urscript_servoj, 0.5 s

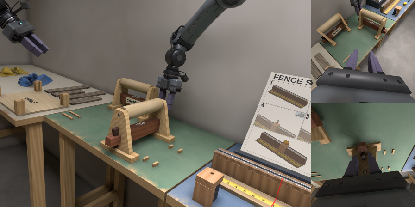R joints 33 60 -73 86 -59 -13 -32, 323 -389 125, -13 12 -98, -68 -73 0, 30. L joints 78 60 -126 123 -13 3 -150, 308 97 313, 0 -75 -66, -96 19 -22, 32. Torso joints 787. Base. Camera -605 -254 418, 95 -10 -29, -7 -99 10
servoj([0.5801, 1.0548, -1.2696, 1.4945, -1.0227, -0.2301, -0.5599]) # right
rq_move(174) # right
servoj([1.3675, 1.0394, -2.1975, 2.1531, -0.2344, 0.0558, -2.6219]) # left
rq_move(167) # left
set_torso([0.787])
set_base([0.000, 0.000, 0.0000])

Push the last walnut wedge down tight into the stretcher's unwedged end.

servoj([0.6635, 1.2218, -1.1792, 1.7844, -1.2218, -0.1997, -0.3828]) # right
set_base([0.000, 0.000, 0.0001])
